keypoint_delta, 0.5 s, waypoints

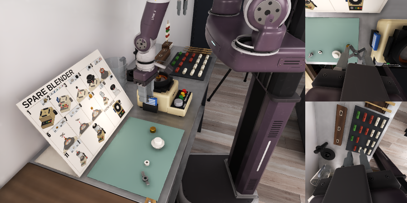R 159 320 1288, 0 100 0, 99 0 11, 22. L -28 491 718, 0 100 -1, 51 1 86, 40. Base. Camera 632, 0 58 81, 100 1 0

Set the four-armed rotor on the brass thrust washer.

R500500500500499500500500500 L547432656503499487499501515 B500500500
